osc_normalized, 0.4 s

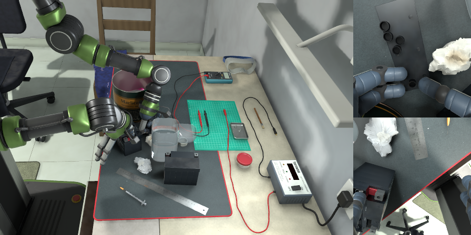R 411 -28 97, -12 13 -98, -59 -81 -4, 126, tips 0 -73 146, 12 74 147, -12 74 146. L 506 145 5, 0 0 -100, -47 -88 -1, 14, tips 0 16 129, 12 -15 131, -12 -15 131. Base. Camera 555 -709 862, 5 74 -67, 100 0 7

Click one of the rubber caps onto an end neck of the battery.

[0.009, 0.007, -0.005, 0.000, 0.000, 0.000, -1.00, 0.000, -0.009, -0.001, 0.000, 0.000, 0.000, 0.000, 0.000, 0.000, 0.000, 0.000, 0.000, 0.000, 0.000, 0.000, 0.77, 0.000, 0.000, 0.000, 0.000, 0.000, 0.000, 0.000, 0.000, 0.000, 0.000, 0.000, 0.000]
